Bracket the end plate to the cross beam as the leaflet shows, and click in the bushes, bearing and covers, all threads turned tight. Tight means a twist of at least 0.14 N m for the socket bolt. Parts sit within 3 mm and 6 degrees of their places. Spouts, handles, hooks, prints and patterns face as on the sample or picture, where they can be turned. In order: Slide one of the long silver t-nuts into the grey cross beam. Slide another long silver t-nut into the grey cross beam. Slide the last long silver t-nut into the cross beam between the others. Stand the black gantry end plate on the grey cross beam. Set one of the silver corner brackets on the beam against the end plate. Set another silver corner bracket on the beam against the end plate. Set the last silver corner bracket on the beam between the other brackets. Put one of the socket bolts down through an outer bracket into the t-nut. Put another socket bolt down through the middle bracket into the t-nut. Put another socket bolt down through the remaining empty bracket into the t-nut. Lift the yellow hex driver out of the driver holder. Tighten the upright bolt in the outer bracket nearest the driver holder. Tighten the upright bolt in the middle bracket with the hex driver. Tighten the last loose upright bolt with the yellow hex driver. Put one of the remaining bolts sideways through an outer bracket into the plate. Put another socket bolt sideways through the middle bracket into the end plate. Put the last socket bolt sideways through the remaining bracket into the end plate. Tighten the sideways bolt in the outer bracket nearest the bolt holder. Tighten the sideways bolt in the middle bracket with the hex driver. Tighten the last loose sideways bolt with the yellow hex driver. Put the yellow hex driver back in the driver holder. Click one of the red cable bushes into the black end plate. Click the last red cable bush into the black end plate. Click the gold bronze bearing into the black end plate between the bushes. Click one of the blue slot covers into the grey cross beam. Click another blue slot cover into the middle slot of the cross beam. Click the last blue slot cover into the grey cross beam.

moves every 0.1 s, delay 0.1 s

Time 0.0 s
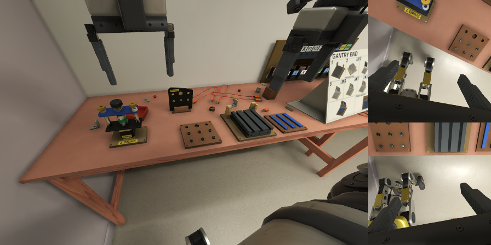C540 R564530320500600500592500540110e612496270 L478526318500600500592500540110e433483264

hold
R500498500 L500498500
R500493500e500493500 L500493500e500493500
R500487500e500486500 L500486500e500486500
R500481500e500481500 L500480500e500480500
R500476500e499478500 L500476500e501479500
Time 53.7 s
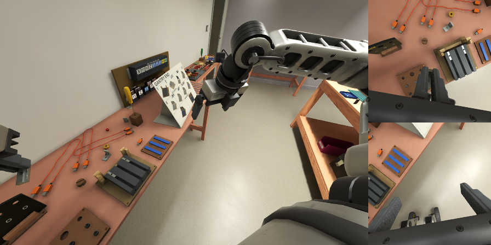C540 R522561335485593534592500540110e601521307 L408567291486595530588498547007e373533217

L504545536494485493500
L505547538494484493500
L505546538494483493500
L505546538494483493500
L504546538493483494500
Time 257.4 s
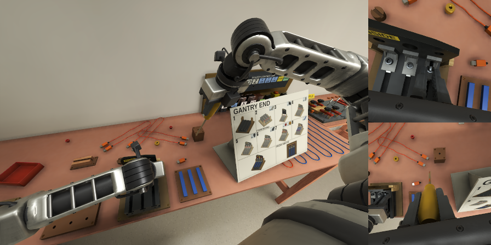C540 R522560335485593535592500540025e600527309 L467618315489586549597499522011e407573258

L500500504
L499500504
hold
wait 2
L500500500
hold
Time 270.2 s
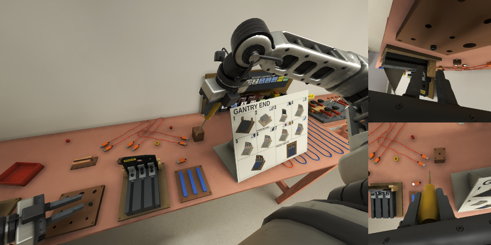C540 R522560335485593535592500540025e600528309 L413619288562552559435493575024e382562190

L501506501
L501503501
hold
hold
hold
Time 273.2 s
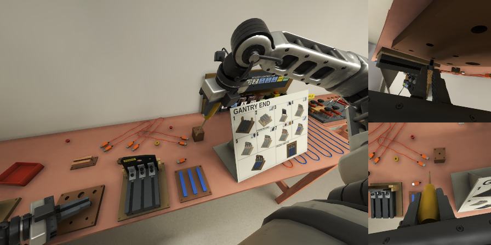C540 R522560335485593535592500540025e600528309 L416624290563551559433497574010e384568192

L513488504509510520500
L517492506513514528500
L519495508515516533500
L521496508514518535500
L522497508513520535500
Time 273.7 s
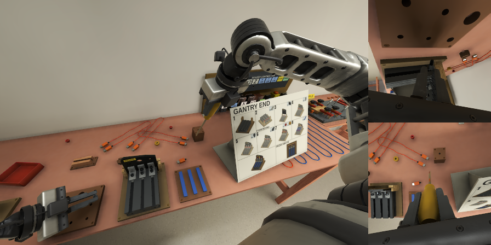C540 R522560335485593535592500540025e599528309 L424620293549565558462455581010e381562194

L521497508511521535500
L520497509509522535500
L519496509508523536500
L520496508506524536500
L520496508504525535500
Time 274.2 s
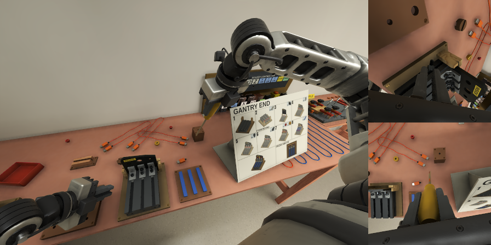C540 R522560335485593535592500540025e600528309 L435618297525579556532438572010e382569204

L520496508501526533500
L521496507499526533500
L520496507497526532500
L518497509496524529500
L514500511496520525500
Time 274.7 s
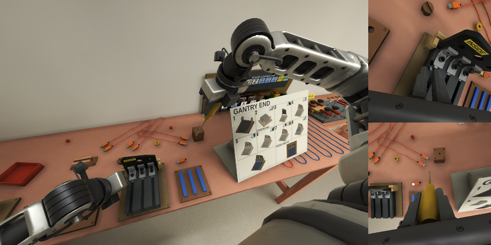C540 R522560335485593535592500540025e599528309 L446616301500586550588476540010e389576227

L509504512497514518500
L504506512498509511500
L500506509
L499505506500501501500
hold
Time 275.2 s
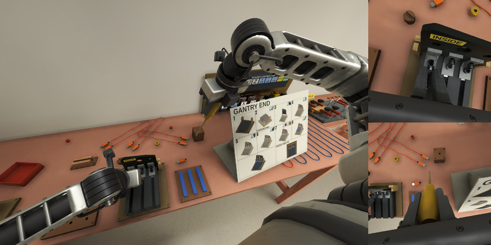C540 R522560335485593535592500540025e599528309 L450618307489587548597500522010e395576241

hold
hold
L500500501
L499500502
L499500503
L498500504
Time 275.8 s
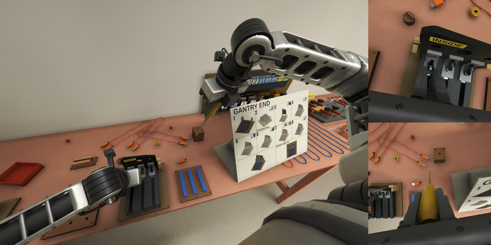C540 R522560335485593535592500540025e600528309 L449618308489587549597500522010e396576242

L499500505
L499500506
L499500506
L499500505
L499500504
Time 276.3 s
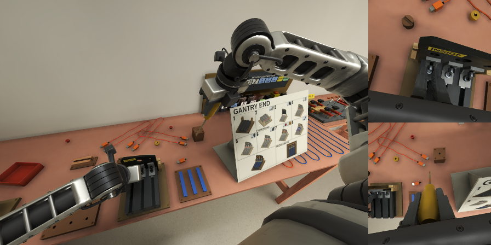C540 R522560335485593535592500540025e600528309 L449618311489587549597500522010e396576243

L499500503
L499500503
hold
L500500500
hold
hold
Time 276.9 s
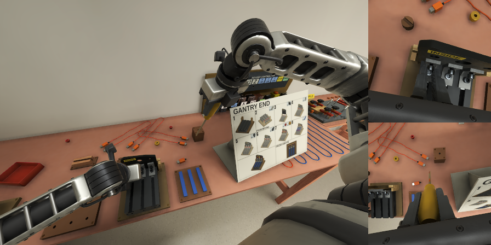C540 R522560335485593535592500540025e600528309 L449618311489587548597500522010e396575243

hold
hold
hold
L500500501500500500508
hold
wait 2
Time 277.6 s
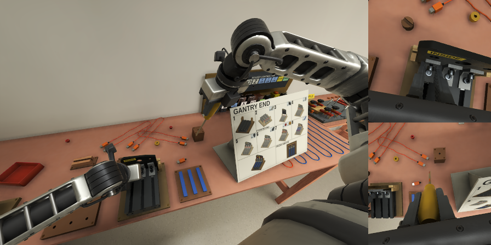C540 R522560335485593535592500540025e600528309 L448618312489587548597500522018e396575243

L500499499
L500498498
L500494496
L500488493
L497481490
L491473487499499500500
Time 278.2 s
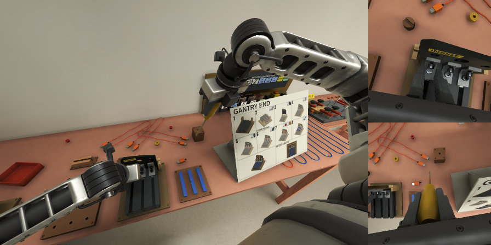C540 R522560335485593535592500540025e600528309 L449615310489587549597500522018e395574243

L483466484499497499500
L475461482498496499500
L469459481497496499500
L465458482496496499500
L464458482496496499500
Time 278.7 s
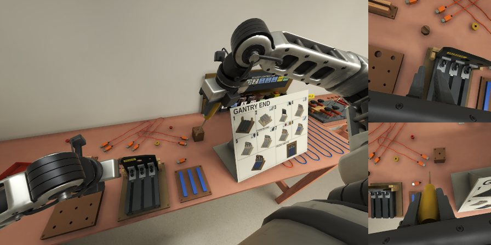C540 R522560335485593535592500540025e600528309 L438597301488588546596499527018e386565238

L464458481496496499500
L464457481497495499500e485475476
L465457482497495499500
L466459482496496499500
L469463484497496499500e490471475
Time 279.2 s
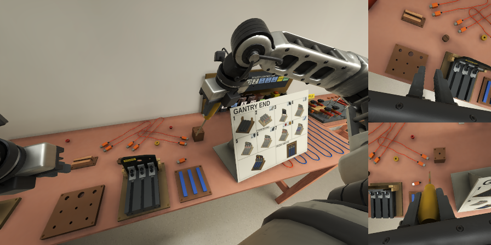C540 R522560335485593534592500540025e600528309 L419574292486591539594499535018e377550225

L475470487498496499500e493475479
L483480491
L490489495499499500500
hold
hold
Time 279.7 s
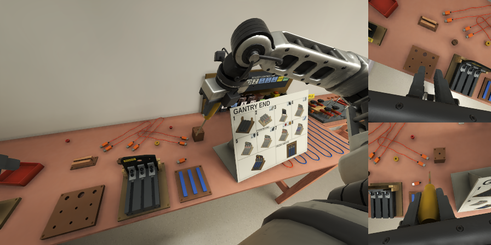C540 R522560335485593535592500540025e600528309 L407560285486592535592499539018e373540216

hold
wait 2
L500500500 B496500502
B487500506
B476500511
B466500516
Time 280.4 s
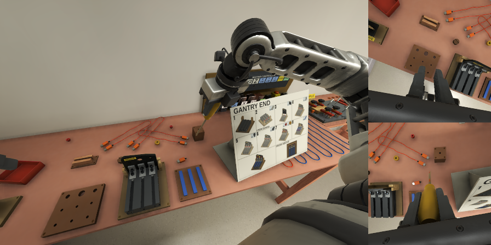C540 R522560335485593534592500540025e600527308 L407560285486593535592499540018e374540216

B457499520
B449499524
B442498527
R500499499 B437498529
B434498530
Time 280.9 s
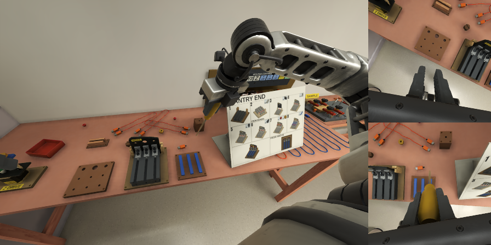C540 R522560335485593534592500540025e600527309 L407560285486593535592499540018e374540216

L500500499 B432498532
B432498532
B434498531
R500500500 B438499529
B443499527
